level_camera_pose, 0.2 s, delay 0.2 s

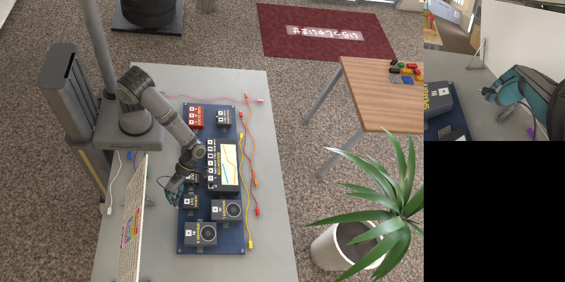R -29 1037 359, 5 91 -42, -79 -23 -58, 3, tips 13 28 104, 13 50 106, 6 38 53. Base. Camera 1184, 9 85 52, 99 -11 0
R493759340505591458421477442003t500500500i500500500m500500500 B500500500

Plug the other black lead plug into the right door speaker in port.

R499754331482595476453470417000t503517494i503483492
